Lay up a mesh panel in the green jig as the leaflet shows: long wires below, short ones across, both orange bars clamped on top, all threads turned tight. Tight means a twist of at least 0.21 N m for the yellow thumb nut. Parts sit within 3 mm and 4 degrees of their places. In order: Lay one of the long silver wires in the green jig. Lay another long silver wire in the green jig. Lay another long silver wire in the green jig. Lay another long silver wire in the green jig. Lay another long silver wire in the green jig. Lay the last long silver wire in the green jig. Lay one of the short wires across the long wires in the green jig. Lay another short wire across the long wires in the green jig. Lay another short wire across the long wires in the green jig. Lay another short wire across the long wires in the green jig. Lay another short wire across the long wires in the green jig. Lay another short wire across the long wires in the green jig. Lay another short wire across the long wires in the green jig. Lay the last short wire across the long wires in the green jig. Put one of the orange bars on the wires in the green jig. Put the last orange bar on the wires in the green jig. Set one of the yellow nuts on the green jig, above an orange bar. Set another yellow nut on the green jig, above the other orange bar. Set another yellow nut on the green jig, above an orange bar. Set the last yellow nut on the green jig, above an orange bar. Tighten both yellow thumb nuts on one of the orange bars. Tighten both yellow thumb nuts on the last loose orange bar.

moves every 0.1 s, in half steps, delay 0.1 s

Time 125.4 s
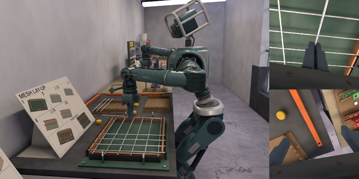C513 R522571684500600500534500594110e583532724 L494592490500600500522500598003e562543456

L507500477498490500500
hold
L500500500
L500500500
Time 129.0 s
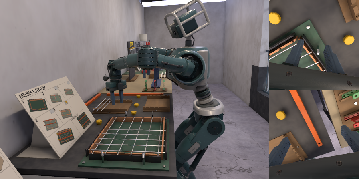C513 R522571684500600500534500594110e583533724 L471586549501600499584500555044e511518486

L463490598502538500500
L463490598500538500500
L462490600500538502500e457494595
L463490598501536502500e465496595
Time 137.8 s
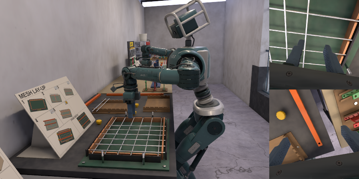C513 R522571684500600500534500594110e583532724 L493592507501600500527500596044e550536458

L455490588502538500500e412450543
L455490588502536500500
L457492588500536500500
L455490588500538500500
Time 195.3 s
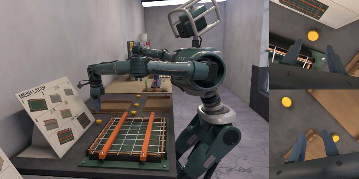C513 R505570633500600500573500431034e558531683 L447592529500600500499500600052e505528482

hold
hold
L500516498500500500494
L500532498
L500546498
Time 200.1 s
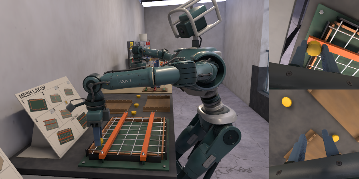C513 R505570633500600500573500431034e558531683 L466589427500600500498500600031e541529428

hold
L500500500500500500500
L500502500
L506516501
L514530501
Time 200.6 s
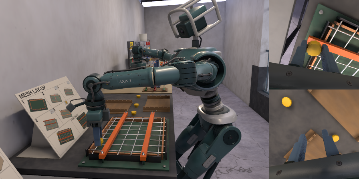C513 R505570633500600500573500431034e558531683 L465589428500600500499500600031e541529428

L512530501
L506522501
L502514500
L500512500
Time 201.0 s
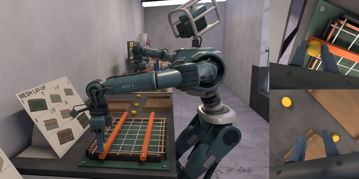C513 R505570633500600500573500431034e558531683 L468595428500600500499500600031e543531427

L500508500
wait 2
L500500500
L500496500
hold
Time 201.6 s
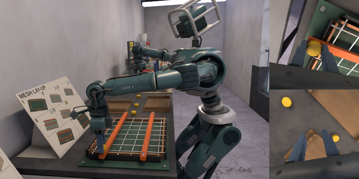C513 R505570633500600500573500431034e558531683 L468596428500600500499500600031e543531427

hold
L500494500500500500513
hold
hold
L500502500
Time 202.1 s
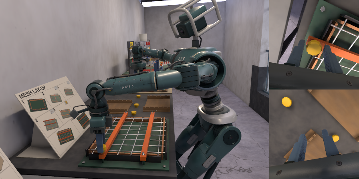C513 R505570633500600500573500431034e558531683 L468595428500600500499500600044e543531427

hold
hold
hold
L500476502
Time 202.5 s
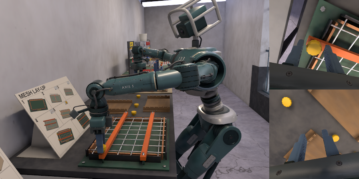C513 R505570633500600500573500431034e558531683 L468595428500600500499500600044e543531427

L502452509500500500508
L509448539
L518464572
L521484595e504486499
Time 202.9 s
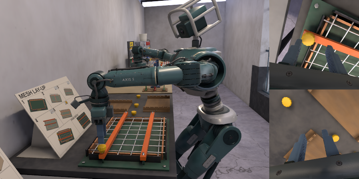C513 R505570633500600500573500431034e558531683 L469586436500600500499500600052e544528426

L520498605e497488503
L521506610e490488508
L523508610
L523506610
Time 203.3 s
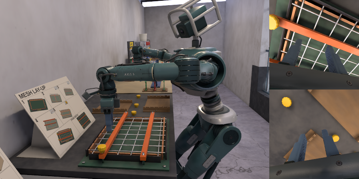C513 R505570633500600500573500431034e558531683 L474586459500600499499501600052e543526428

L523506610
L522506608
L522506608e460488532
L523506610e456486537
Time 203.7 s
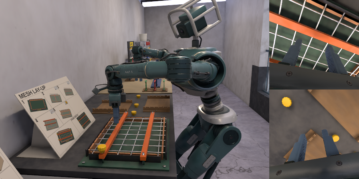C513 R505570633500600500573500431034e558531683 L479587483500600500499500600052e535524433

L523506610e450490546
L523506610e449490552
L522506608e450490556
L522506608e448492566
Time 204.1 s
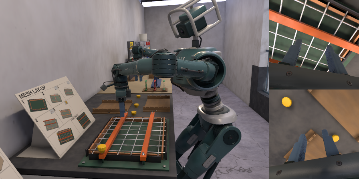C513 R505570633500600500573500431034e558531683 L483588504500600500499500600052e527522441

L522506606e451492569
L522506608500498500500
L522506608
L521506610
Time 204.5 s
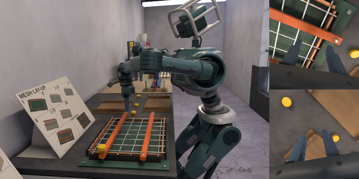C513 R505570633500600500573500431034e558531683 L489590530500600499498501600052e513520461

L521506610
L522506606e472498594
L521506602e479500592
L518504582e487502575
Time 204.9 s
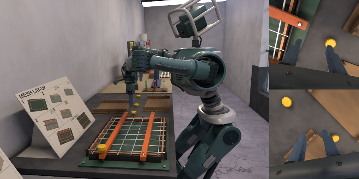C513 R505570633500600500573500431034e558531683 L493591553500600499498501600052e507521481

L513504559e493502556
L506502528
L500500508
hold
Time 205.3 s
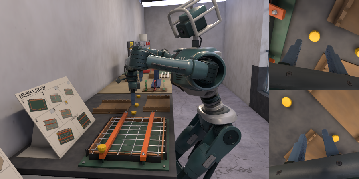C513 R505570633500600500573500431034e558531683 L495592561500600500498500600052e506521488

hold
L500516500500500500494
L500532500
L500546500
L500550500
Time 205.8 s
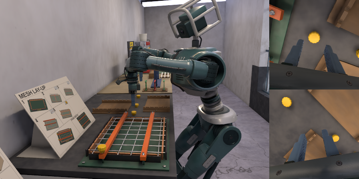C513 R505570633500600500573500431034e558531683 L495596561500600500498500600046e505524489

L500548500
L498540500
L500534500
L500530500
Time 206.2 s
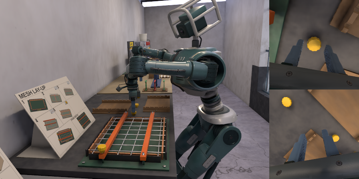C513 R505570633500600500573500431034e558531683 L495606561500600500498500600046e504530490

L500516500
hold
L500500500
hold
L500500500500500500460
L500500500500500500460
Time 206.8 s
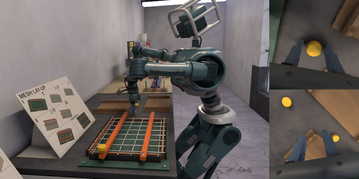C513 R505570633500600500573500431034e558531683 L495609561500600500498500600046e504531490

L500500500500500500460
L500500500500500500465
hold
hold
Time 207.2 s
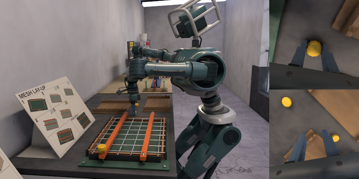C513 R505570633500600500573500431034e558531683 L495609561500600500498500600031e504531490

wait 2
L500476500
L500448498e504466491
L500418492e508450483
L501406478e511448470
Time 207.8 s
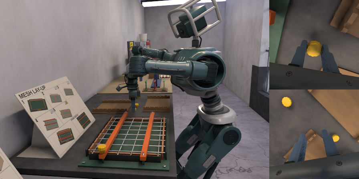C513 R505570633500600500573500431034e558531683 L495599561499600500498500600031e505525488

L505420446e516456440
L506448415e522470415
L506476397e528486400
L507494391e534496397
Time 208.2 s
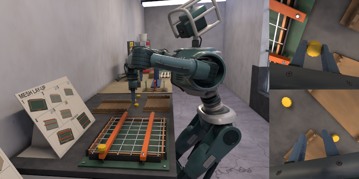C513 R505571633500600500573500431034e558531683 L496587547499600500498500600031e508518477

L506502388e541504397
L506504386e548508400
L506504388e558506403
L507504391500502500500
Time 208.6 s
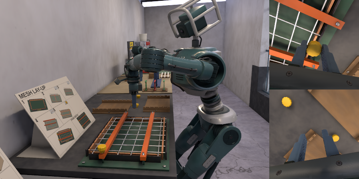C513 R505570633500600500573500431034e558531683 L497587520500600500498500600031e521519449

L506504388
L506502386
L506502388
L506502388e582514441
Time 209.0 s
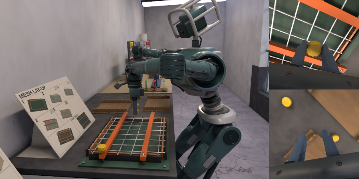C513 R505570633500600500573500431034e558531683 L499587496499600501499499600031e537524431

L506504388
L505502390
L505502390
L505502390
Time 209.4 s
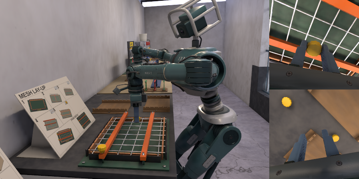C513 R505570633500600500573500431034e558531683 L500588475500600501499499600031e552527423

L506504388
L506504388
L506502388
L506502388
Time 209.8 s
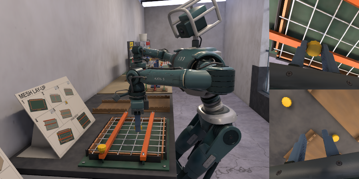C513 R505570633500600500573500431034e558531683 L501589447500600501499499600031e571534417

L504502388
L505502392
L506502415
L504502441
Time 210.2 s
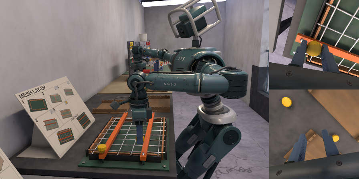C513 R505570633500600500573500431034e558531683 L503589425500600501499499600031e578537416

L499500469
hold
hold
hold
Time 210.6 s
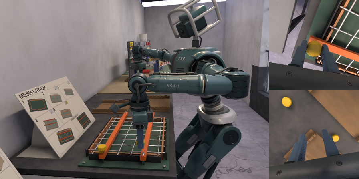C513 R505570633500600500573500431034e558531683 L503589421500600500499500600031e578537416

L507516506
L513530507
L511528505
L505518503
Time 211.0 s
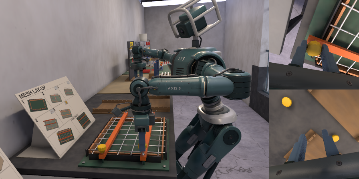C513 R505570633500600500573500431034e558531683 L505594422500600500499500600031e580537416

L501514502
L500512500
hold
hold
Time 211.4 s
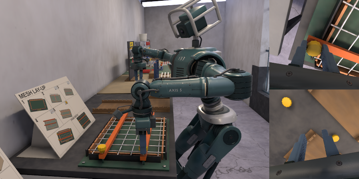C513 R505570633500600500573500431034e558531683 L505595422500600500499500600031e580538416

L500502500
L500496500
hold
hold
hold
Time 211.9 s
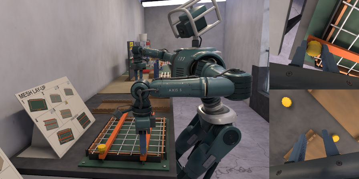C513 R505570633500600500573500431034e558531683 L505595422500600500499500600031e580538416

hold
L500502498
L500506498
L500508498
L500508500
L500506500
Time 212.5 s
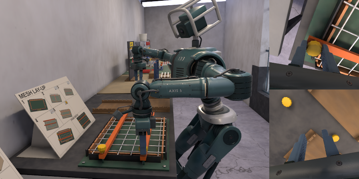C513 R505570633500600500573500431034e558531683 L505596422500600500499500600031e580538416

hold
hold
L500500500
L500496500
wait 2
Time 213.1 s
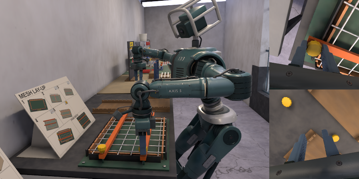C513 R505570633500600500573500431034e558531683 L505596422500600500499500600031e580538416

L500496500500500500513
hold
hold
hold
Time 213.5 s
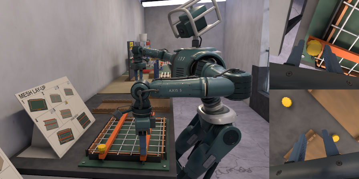C513 R505570633500600500573500431034e558531683 L505595422500600500499500600044e580538416

hold
hold
R500514518500502500518
R499530541500504500500
R496546563500506500500
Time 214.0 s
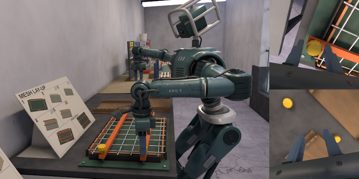C513 R505574637500600500572500430049e561533684 L505595422500600500499500600044e580538416

R495556575500508500500
R497562583500508500500
R497558582500508500500
R497546565
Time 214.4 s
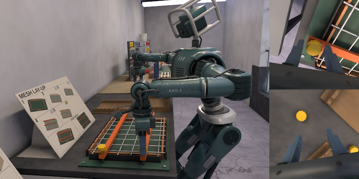C513 R504586654500600499567499426052e571538686 L505595422500600500499500600044e580538416

R498532545502504500500
R499516522
R500506508
hold
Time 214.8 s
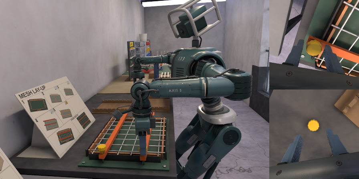C513 R503591660500600500566500425052e574539686 L505595422500600500499500600044e580538416

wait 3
R499500498
R499500496
hold
hold
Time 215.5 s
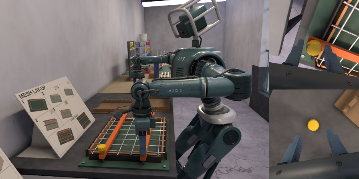C513 R503591659500600500566500425052e573539686 L505595422500600500499500600044e580538416

hold
R500514500500500500494
R498532501
R498546501
R500552502
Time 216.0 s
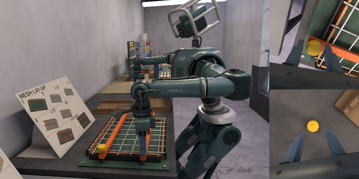C513 R503595660500600500566500425046e573539686 L505595422500600500499500600044e580538416

R500548500
R500540500
R500532500
R500528500
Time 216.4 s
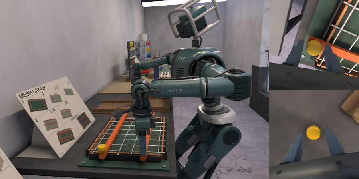C513 R503605660500600500566500425046e572539686 L505595422500600500499500600044e580538416

R500516500
hold
R500500500
hold
R500500500500500500460
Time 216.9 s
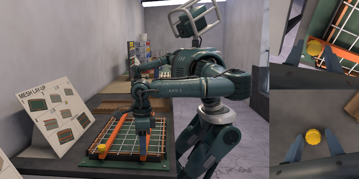C513 R503608660500600500566500425046e572539686 L505595422500600500499500600044e580538416

R500500500500500500460
R500500500500500500460
hold
hold
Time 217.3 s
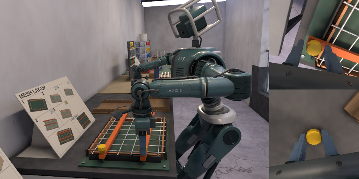C513 R503608660500600500566500425031e572539686 L505595422500600500499500600044e580538416

hold
R500476500
R498450500
R497422493
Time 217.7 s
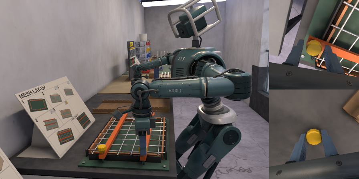C513 R503602660500600500566500425031e573539686 L505595422500600500499500600044e580538416

R496410481
R493420451
R490444422
R486474404
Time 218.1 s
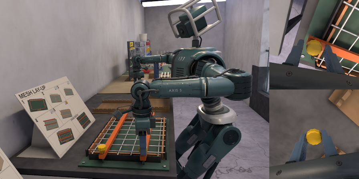C513 R501586650500600501566501425031e567537685 L505595422500600500499500600044e580538416

R485494396e429474485
R484502392e422468482
R486502394e416466472
R486502394e415474468
